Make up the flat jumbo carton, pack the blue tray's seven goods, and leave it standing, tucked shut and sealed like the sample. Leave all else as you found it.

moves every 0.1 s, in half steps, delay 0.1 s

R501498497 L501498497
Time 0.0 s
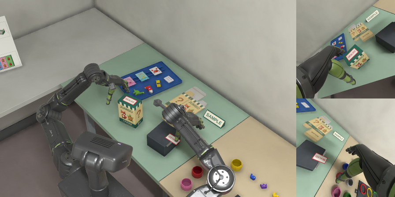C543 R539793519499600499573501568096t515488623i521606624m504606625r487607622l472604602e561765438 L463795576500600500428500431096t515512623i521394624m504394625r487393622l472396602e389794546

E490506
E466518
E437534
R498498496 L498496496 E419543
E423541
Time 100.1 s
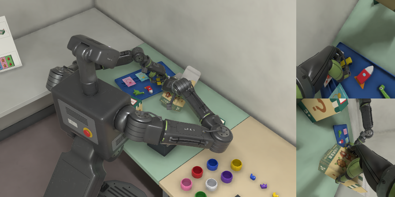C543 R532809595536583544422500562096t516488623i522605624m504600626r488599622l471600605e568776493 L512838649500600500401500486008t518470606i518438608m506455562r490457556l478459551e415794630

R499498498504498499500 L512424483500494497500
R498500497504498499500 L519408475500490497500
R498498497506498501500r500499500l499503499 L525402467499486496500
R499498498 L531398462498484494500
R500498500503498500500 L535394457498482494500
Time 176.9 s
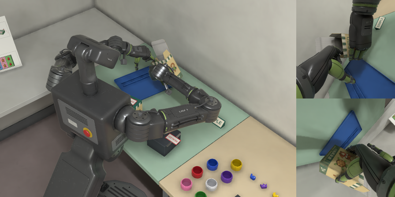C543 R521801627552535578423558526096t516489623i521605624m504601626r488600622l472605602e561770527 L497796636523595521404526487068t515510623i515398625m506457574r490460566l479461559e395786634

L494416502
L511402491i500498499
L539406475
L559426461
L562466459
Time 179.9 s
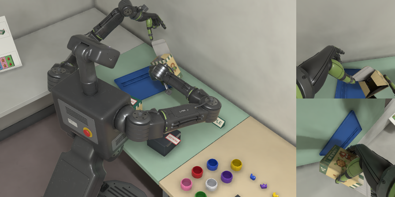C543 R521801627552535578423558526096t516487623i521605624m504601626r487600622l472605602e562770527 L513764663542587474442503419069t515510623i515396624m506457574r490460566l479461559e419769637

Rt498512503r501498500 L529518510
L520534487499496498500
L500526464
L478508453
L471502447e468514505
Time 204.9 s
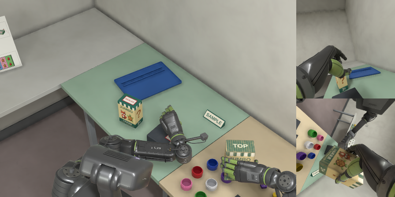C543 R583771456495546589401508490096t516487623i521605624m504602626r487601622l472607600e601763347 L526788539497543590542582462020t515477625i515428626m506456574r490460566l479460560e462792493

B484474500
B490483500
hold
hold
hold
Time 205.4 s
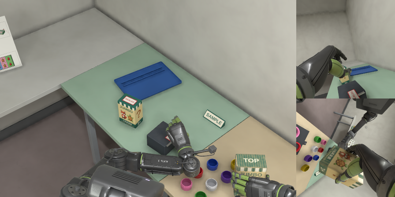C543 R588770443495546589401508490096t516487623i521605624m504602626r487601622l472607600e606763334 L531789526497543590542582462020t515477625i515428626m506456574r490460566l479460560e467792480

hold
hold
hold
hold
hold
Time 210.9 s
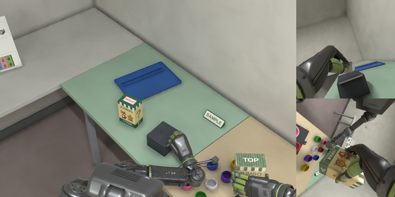C543 R588771444495546588401508490096t516488623i521605624m504602626r487601622l472607600e606763334 L531808528479537590534589471000t515459624i516447626m506456566r490459559l479459554e474801470

hold
hold
hold
R491496504500498500500 L496486495500504500500e490506502
R484496509500496500500 L494468492499510498500e476512505
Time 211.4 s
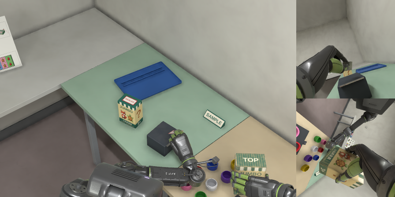C543 R588771444495546588401508490096t516488623i521605624m504602626r487601622l472607600e606763334 L531806528478535591532591472000t515459624i516447626m506456568r490458560l479459554e474802470

R473496518503492501500 L492446486499518498500e461514510
R465494525503488501500 L491428482499526498500e451516512
R459494528503486501500 L491416478499530498500e448520506
R458494528503486501500 L488410477499532498500e455516506
R460492529503486503500 L488408477499532498500i501506498e459498517
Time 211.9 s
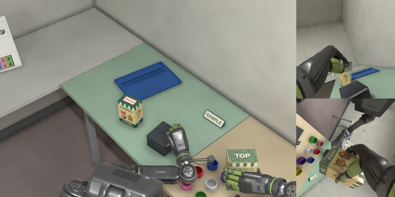C543 R581770449487545588402508482096t516488623i521605624m504602626r487601622l472607600e607764341 L531792524496537593527590465000t515459624i516447626m506456568r490458560l479459554e463806472

R458492530503486503500 L490408476499532498500t501495499i501507498e461482527
R458494530505486502500 L491410478499532498500t501497499i501506498e467474529
R458494530504486500500 L491414478499534498500e466474527
R460494529503488501500 L490422476498538496500e461476525
R461494527503488501500 L489432472498542496500r500500501e452476524
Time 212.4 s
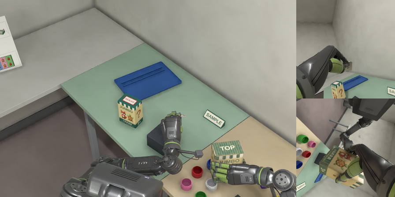C543 R571769456476542588405506471096t516488623i521605624m504602626r487601622l472607600e607765353 L530770518521538590517589458000t515459624i516447626m506456568r490458560l479459554e453802478

R463494526503488501500 L487446469497546497500e440478523
R465494525503488503500 L487454469497548497500e430476520
R465494525503488503500 L487458469498550496500e424472516
R465494525503488501500 L489458468498550496500e422466515
R465494525503488501500 L489460468497552497500
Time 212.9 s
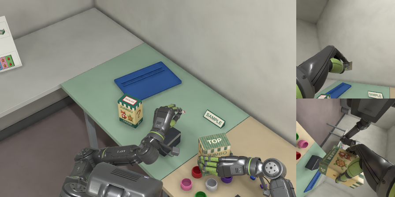C543 R560768464464539585409505459096t516488623i521605624m504602626r487601622l472607600e605767364 L529753509560539570499588452000t515459624i516448626m506456568r490459560l479460554e437795483

R465492525503488501500 L490458470497552497500
R465494525503488501500 L491460469497552497500t501495499
R467494525505490502500 L493458468497550497500t501494498i501506498r500500499
R469494524505490502500 L493458468497550497500i501507498m500500499l500500499
R467494525503488501500e484498539 L493458468497552497500t501493498i501508498m500500498r500499498
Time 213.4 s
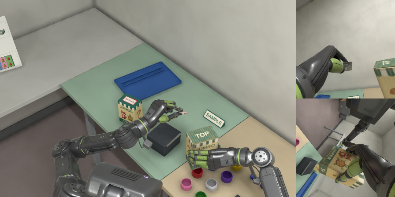C543 R550767471454536581414505449096t516488623i521605624m504602626r487601622l472607600e602768376 L528743499586539534478586455000t515459624i516447626m506456568r490459560l479460554e417784485

R467494525503488501500e482490546 L494460470497550497500t501494498
R465494525503488501500m499493501r501497501 L494464470497546499500m500500498r499499498l500499499
R465494525503488503500 L495470467497536499500t501493498
R465494525503488503500 L495478467498524496500
R472496520503490501500e474508541 L499490470499512498500t501494498i501504498
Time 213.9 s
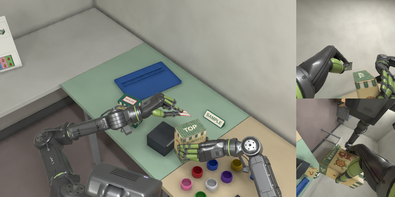C543 R540765478445534576420505440096t516488623i521605624m503602626r487601622l472607600e597767388 L527733489592538494463586465000t515460624i517449626m506456565r490458558l478459553e405767484

R481494512503494501500e479510533 L499498477t501495499m500500501r500501501l501501501
R492496506e488508518 Lm500500502r500501502
L501498493i500503499
R500498496500500500500 Lm500500502l500500501
hold
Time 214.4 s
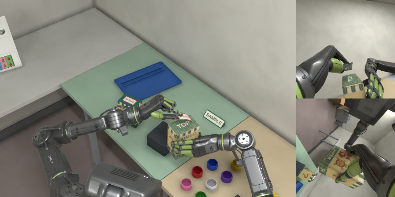C543 R535765482440532574424505436096t516488623i521605624m503602626r487601622l472607600e592769394 L527732485592537489462586467000t515461625i517450625m506456566r490459559l479460554e404766484

hold
hold
R503496497 L502498495
R504496494 L503498492
hold
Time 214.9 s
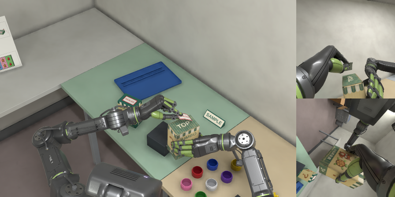C543 R535765482440532573424505436096t516488623i521605624m503602626r487601622l472607600e592769394 L527732485592537489462586467000t515461625i517449625m506456568r490458560l478459554e405766484

Rm501492500r500498500
hold
hold
L504504498502502499500
R501498497 L506512500503504501500
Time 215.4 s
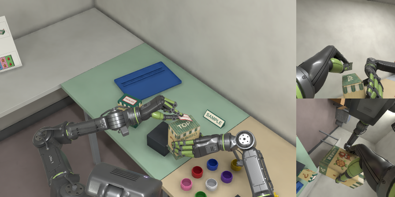C543 R535765482440532573424505436096t516488623i521605624m504602626r487601622l472607600e592769394 L527732484592537489462586467000t515461625i517449625m506456568r490458560l478459554e405766485

L508522499502506504500
L507524497501506508500
L503524497495504519500
Re499500503 L498520496486500529500e488438496
Re499498503 L498512496481500538500e499442498
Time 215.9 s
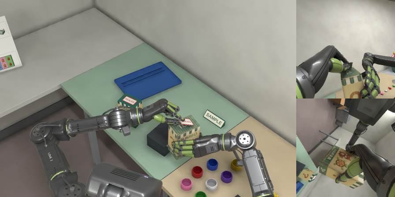C543 R536765482440532573424505436096t516488623i521605624m504602626r487601622l472607600e592769394 L528739485588546484452581467000t515460625i517449625m506456568r490458560l478459554e403760484

L503508497478500546500
L506502498477500549500
L507502497474500547500
L507498497476502547500
L506498500477500549500
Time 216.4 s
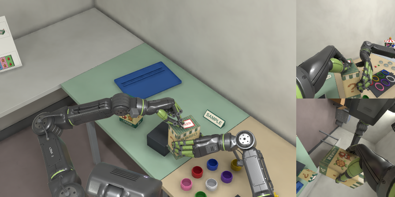C543 R536765482440532573424505436096t516488623i521605624m504602626r487601622l472607600e592769394 L528742485566570472427550453000t515460625i517449625m506456568r490458560l478459554e408748486

L506498500477500549500
L508500499476500547500e564454508
L509500501476500547500
L507502501478500546500
L506502500481500538500t502493497i501502499r500500501
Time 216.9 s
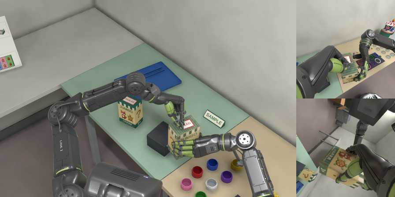C543 R536765482440532573424505436096t515488623i521605624m504602626r487602622l472607600e592769394 L529743485529582451415498447000t515460625i517449625m506456568r490458560l478459554e424737489

L504502498487500527500
L500500496495500515500
Rt500511503m499492500r500497501 L498500496
hold
L499500498500500500500
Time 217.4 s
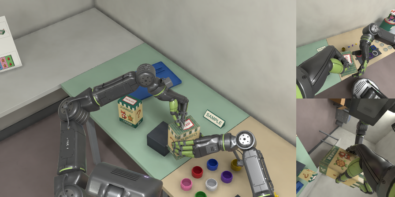C543 R536765482440532573424505436096t516488623i521605624m504602626r487602622l472607600e593769394 L529743485515582445417480448000t515461625i518450625m506456568r490458561l478459554e434732489

Lt502490497i499502499r500500499
Li500502499m500500499l501500499
Lt503489497i500503499m500500498r500499498
Lt503490497r500499498l500500498
L498500496t503490497m500500498
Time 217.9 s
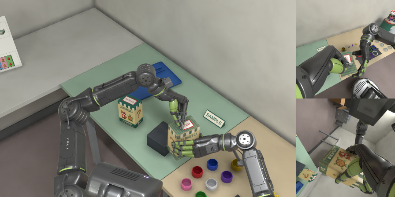C543 R536765482440532573424505436096t516487623i521606624m504602626r487602622l472607600e592769394 L529743485515582445417480448000t514461625i517450625m506456567r490458559l479459554e434733489

Ll500499499
L500500496
hold
hold
Lt503492498i500502499
L497500493t501497499i500501500
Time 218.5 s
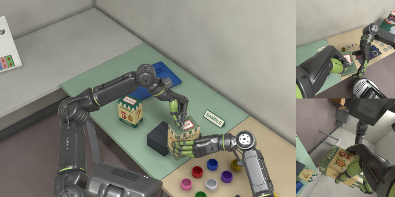C543 R536765482440532573424505436096t517487623i521606624m504602626r487602622l472607600e592769394 L529744485515582445417480448000t514461625i517450625m506456565r490458558l478459552e434733489

L496500491t500501500i500499500
Rt498511503m501491501r500497501 L497498493499500503500t500503500i499497501
Lt500505500i499494502
L503498497t501516499i497477501m500501504r500502503l500501502
L506496498t502521498i498475498m500500506r500502504l501502505
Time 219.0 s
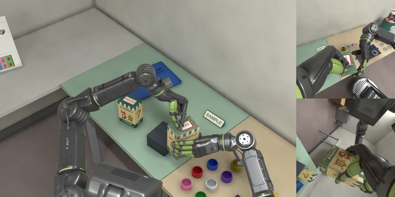C543 R536765482440532573424505436096t516487623i522606624m504603626r487603622l472607600e593769394 L529744484514582444417479448000t513465625i517450625m506456565r490458558l478459552e434732489

Rr500498500 L509496501t503522498i497466497m500500506r500501503
L511498500t504519499i498472498m500500505r500500502l500500503
L511498500t503513499r500500502l500500502
L509498501t501499501i499494503m500500502r500500504l500501502
Rr500497501 L509498501t500486501i500508503m500500498r500500501l501500500
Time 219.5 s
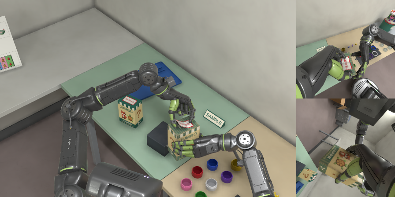C543 R536765482440532574424505436096t517487623i521606624m504602626r487602622l472607600e592769394 L531743485514582444417479449035t516488622i515420621m506457573r490459563l478460558e436732489

Li501510503m500500497r500500497l501499497
L503500497t500490500i501508501m500500497r500500497l501499497
Lm500500497r500500497
Lt500496500i500503500m500500497r500500497l500500498
Rt496512503r501498500 Li500504500m500500497l500500498
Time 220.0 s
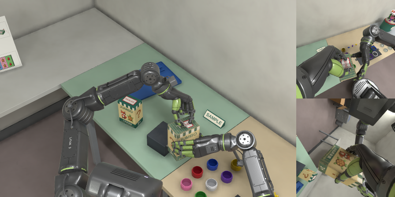C543 R536765482440532573424505436096t517487623i521606624m504602626r487602622l472607600e592769394 L533743486514582444417479448013t516472624i516431625m506457569r490459561l479460556e438732489

Lm500500497r500499497l500500498
Lt499500500l500499498
Lt499503500m500499499r500499500l500499500
L501498497501500497500i499499500m500500501r500500502l500500501
Lt500503500i499498500m500500503r500500503l501501502
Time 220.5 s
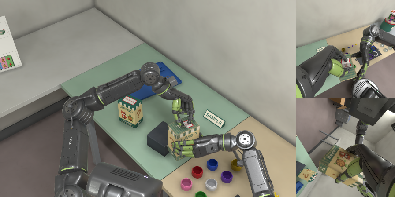C543 R536765482440532573424505436096t516488623i522606624m505602626r487602622l472607600e592769394 L533743486514582444417479448010t515470624i516435625m506456566r490459558l478459553e438732489

Lt500503501m500500504r500501503l501501503
L498500496i499497501
L492500492m500500503r500500502l500500502
L487500488r500500502
L479500487i500499500m500500502l500501501
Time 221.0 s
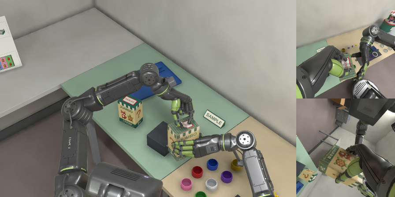C543 R536765482440532573424505436096t516488623i522606624m505602626r488602622l472607600e592769394 L532743485515582444417480448016t515475625i515432625m507457570r490459562l479460557e437732489

L475502487l500501501
L473502483m500500501r500500501
L473500483t500496499
L475502482m500500501
Rt500510503i499492502m498490500r500496501 L476502484t500497500l501500501
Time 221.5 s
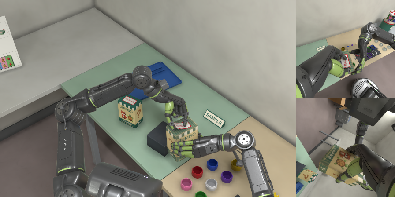C543 R535765481440532573424506435096t514489623i522606624m506604626r488604622l472607600e592769394 L526743482516582445417481448018t515473624i515425626m507457572r490459564l478461558e431733489

L479502485t500496500i500511499l501500500
Rt503510502r499495501 L483504485t501497499i501515498m500500497r500500498l500499498
R501498497500500500500 L501498497500500500500t500506500i500501500m500500502r500500502l500500501
Li499497501
Li499494501m500500502r500500502
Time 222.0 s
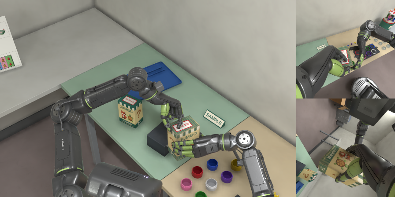C543 R536765482440532573424506435096t517490623i522604624m504601626r487601622l472607600e592768394 L523743481516582445417481448012t515472624i516434625m507457572r490460564l479461558e427734489

R498498496 Lm500500501r500500501l500500501
Rt498510503m500493500r501498500 Li499497500
Li499497500
L495498493
Rt497512503 L492496490501500502500
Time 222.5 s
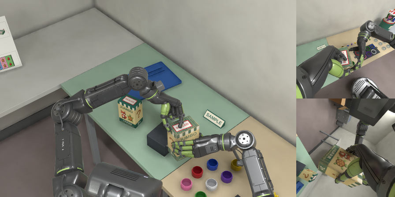C543 R535765482440533573424506435096t517487623i522605624m504602626r487601622l472607600e592768394 L523743481516582445417481448019t515477624i515430625m507457574r490460566l479461559e428734489

L492496490499500503500
hold
L498498496
Li500501500
hold
L498500494
L492504490i500501500
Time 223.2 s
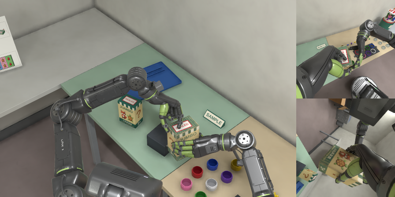C543 R535765482440533573424506435096t516488623i522605624m504602626r488602622l472607600e592768394 L522743480515582444417480448019t515477624i515429625m507457574r490460566l479461559e427734489

L492504490i501502500
hold
L504502498
L512502504
L519500505
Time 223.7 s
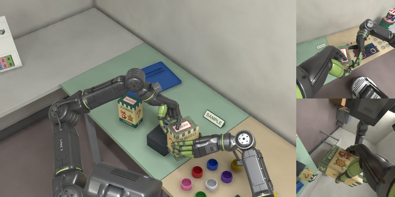C543 R535765482440533573424506435096t516488623i522605624m504602626r488602622l472607600e592768394 L521743479515582444417480448018t515477624i516431625m507457574r490460566l479461559e426735489

L523500508i499498501
L523500508
L523498508i499496501
L523498508
L523500508i499494500
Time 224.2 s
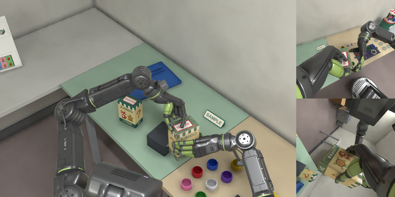C543 R536765482440533573424506436096t517488623i522605624m504602626r488601622l472607600e592768394 L526743482515582444417480448017t515477624i516434625m507457574r490460566l479461559e431734489

L520500507
L518498506i499494500
L510498504i499495501
Li499495501
hold
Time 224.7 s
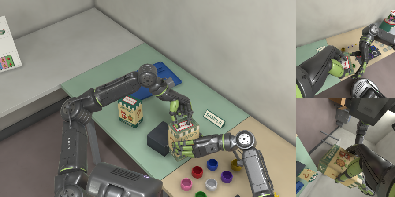C543 R536765482440533573424505436096t517488623i522605624m504602626r488601622l472607600e592768394 L531743485515582444417480448018t515477624i515430625m507457574r490460566l479461559e436733490

Li499496501
hold
L501494497
L499486498
L494472500502500499500
Rm501493500r500497501 L487460505504502498500i500500499
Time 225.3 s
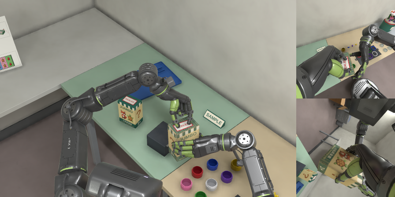C543 R535765482440532573424505435096t517488623i521605624m504602626r488601622l472607600e592768394 L531742485515582444417480448020t515477624i514427626m507457574r490460566l479461559e436733490

L470466512506504498500i500503499e487484495
L450480521509504496500
L430494529513506495500i500502500
L417504534515508494500
L411508537517508493500
